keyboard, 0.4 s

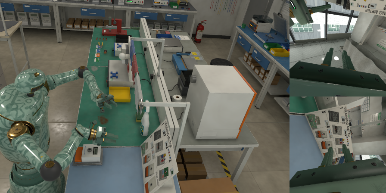R -75 1049 1009, 95 30 11, 30 -95 2, 30. L -107 929 1171, 58 -25 -77, 79 -5 61, 29. Base. Camera 2107, 6 58 81, 100 -9 0

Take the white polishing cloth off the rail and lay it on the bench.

R> d8 r15 w8 i2 l13 L> d6 f7 w14 k14 q2 j5
